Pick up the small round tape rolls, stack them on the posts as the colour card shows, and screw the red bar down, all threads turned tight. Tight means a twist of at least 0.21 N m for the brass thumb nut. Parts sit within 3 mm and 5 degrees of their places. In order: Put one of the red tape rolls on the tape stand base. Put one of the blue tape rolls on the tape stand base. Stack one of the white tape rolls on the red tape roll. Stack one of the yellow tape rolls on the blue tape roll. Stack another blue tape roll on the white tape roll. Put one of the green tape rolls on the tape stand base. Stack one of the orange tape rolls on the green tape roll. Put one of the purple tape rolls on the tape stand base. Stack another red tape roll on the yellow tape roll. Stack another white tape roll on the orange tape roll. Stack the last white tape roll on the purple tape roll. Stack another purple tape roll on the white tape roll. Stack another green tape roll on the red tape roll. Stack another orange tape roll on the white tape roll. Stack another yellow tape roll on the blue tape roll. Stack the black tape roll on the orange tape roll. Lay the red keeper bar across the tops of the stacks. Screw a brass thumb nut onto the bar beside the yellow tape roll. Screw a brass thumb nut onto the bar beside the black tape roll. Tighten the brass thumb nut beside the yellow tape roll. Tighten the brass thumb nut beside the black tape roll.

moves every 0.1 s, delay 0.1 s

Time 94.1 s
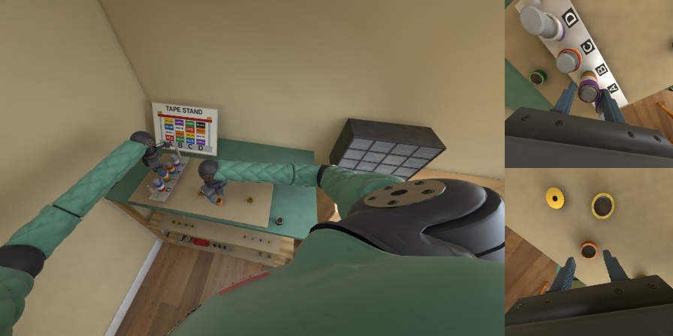C550 R454686358500600500567500574052e580644359 L378677390500600500557500418046e347621267

L493475505500494500506
L487477511500489500500
L482487516500485500500
L478498518500483500500
L479505519500482500500
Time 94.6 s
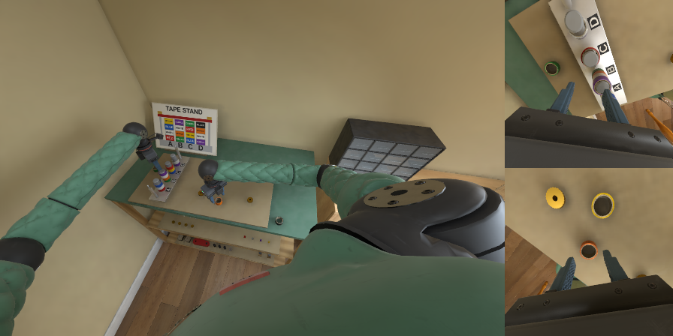C550 R454686358500600500567500574052e580644359 L371669397501600500573499432052e348618272

L479510518500482501500
L479515518501482501500
L479519517501483501500
L479522517501483500500e518498523
L482520515501485500500
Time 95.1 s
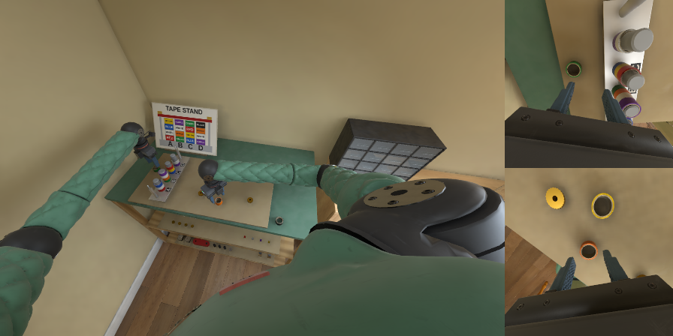C550 R454686358500600500567500574052e580644359 L360679407501600500591499459052e355618279

L485517512500488501500
L490513509500491501500
L492509506501494501500
L496504502501496500500
hold
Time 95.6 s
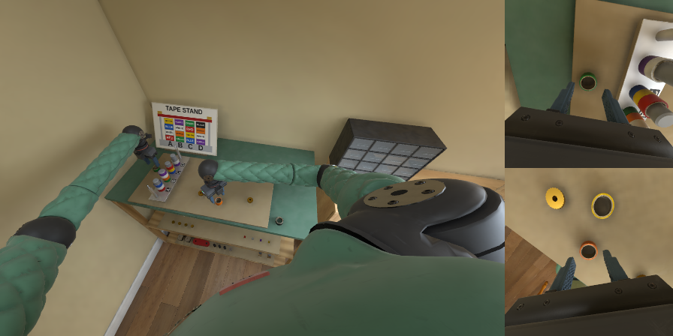C550 R454686358500600500567500574052e580644358 L354686411500600500596500473052e359618284

hold
L500507499
L500516499
L500518498
L499516498
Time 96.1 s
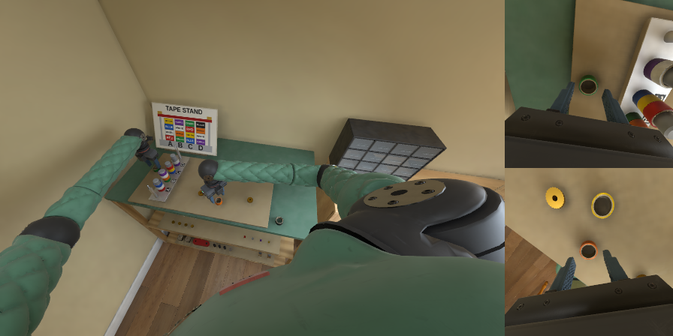C550 R454686358500600500567500574052e580644359 L354692411500600500596500474052e361620285

L500511499
R500498498 L501508499501501500477
L500503499
L500501498
hold
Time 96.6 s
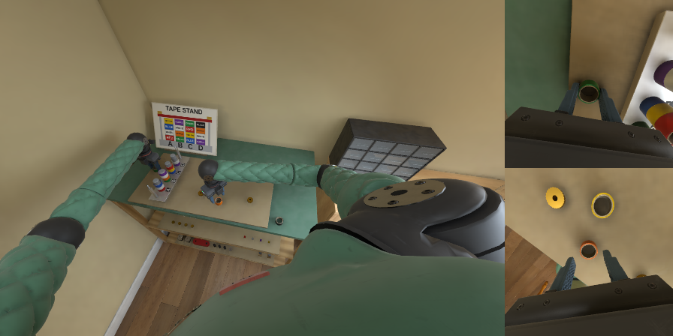C550 R454686358500600500567500574052e580644359 L354696411500600500596500473037e363621285

R500499499
hold
L500498498
L501491498
L502480498500499500500
L508468496500498500500
L515460494500497500500
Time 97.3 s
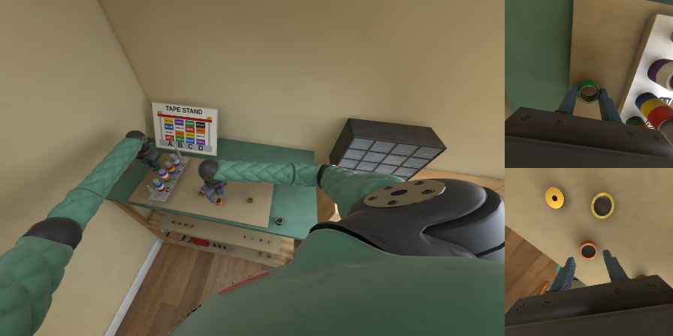C550 R455686358500600500567500574052e580644358 L355689411500600500597500474037e360620283

L522457493500495500500
L528459492500494500500e497493503
L533463491499493500500
L534467490499493499500
L532475491500493499500
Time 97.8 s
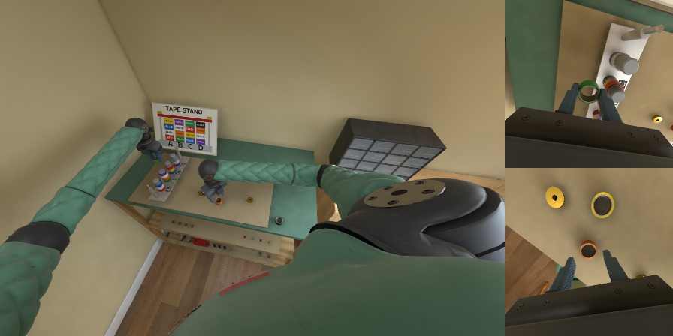C550 R455686358500600500567500574052e580644359 L370669407500600500599500485037e356619281

L528481491500494500500
L522486492500495500500
L516490494500496499500
L508495496
L503498498
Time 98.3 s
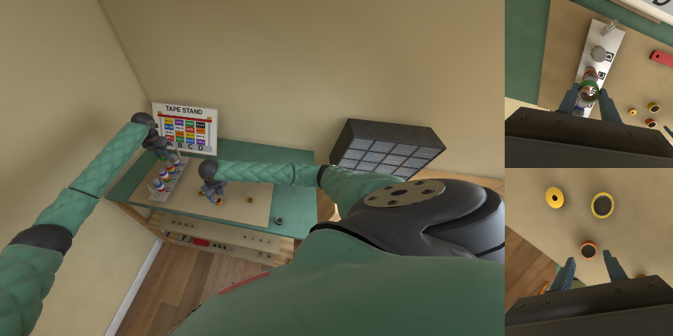C550 R454686358500600500567500574052e580644359 L381663404500600500600500493037e357621280

hold
hold
R500508499 L500510498
R499516499 L500521498
R499519499 L500523498
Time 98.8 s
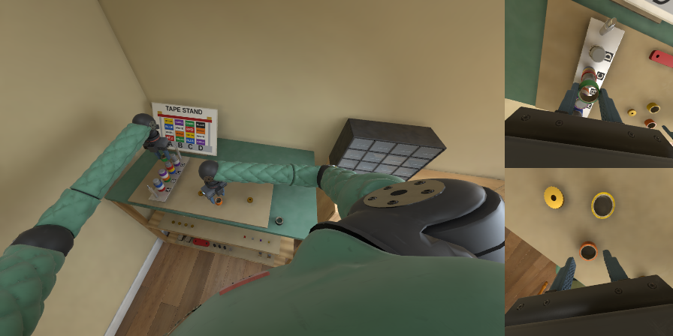C550 R454690358500600500567500574052e580645358 L381668404500600500600500493037e358622279

R499516499500501500500 L500517499
R500513499 L500516498
R500509499e496500501 L500515498
L500508499
L500502499
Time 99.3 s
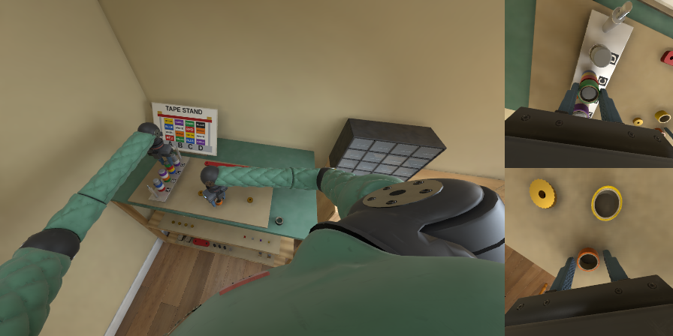C550 R454696358500600500568500573052e580646357 L381677404500600500600500493037e360625279

R500499498
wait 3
R500499499500500500478 L500498498500500500510
L500498498500500500509
hold
hold
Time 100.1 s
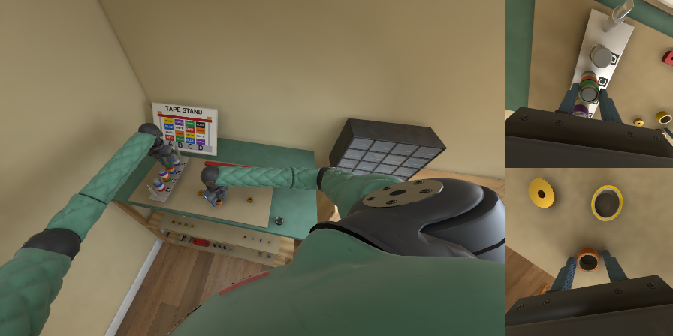C550 R454696358500600500568500573037e581646356 L381677404500600500600500493047e360625278

hold
hold
R499498499500500499492 L499490496
L498476490
R499493499 L495470477500499500500
R498483500 L491477459500497500500e478500474
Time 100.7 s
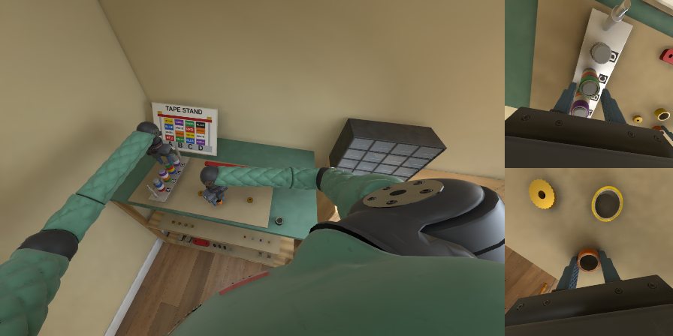C550 R454696358501600499568500573037e580645357 L380671402500600500600500493046e356624275

R489474507 L489485447500496500500
R476471518501501500500 L487490442500496500500
R466475528 L488494443499497499500
R462480534500501500500 L487495444499497499500
R460483536500502500500 L488496444499496500500
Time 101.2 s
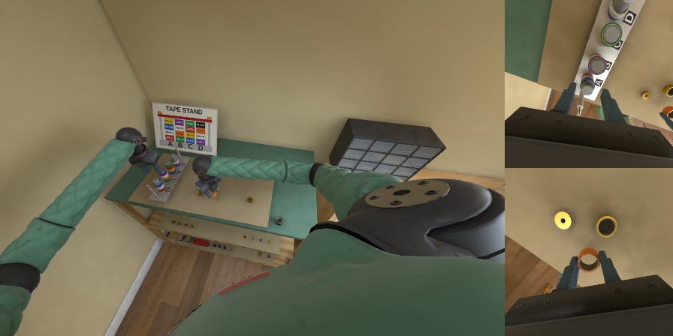C550 R443684368500600500569500573037e566642364 L375664375500600501600500499046e343627250

R459484536 L489500443499496500500
R460484535501502501500 L490507444499497500500
R460483535 L490515445500497500500
R460484535501502500500e452483513 L490521447500497499500
R459484536e450480512 L490523448499497499500
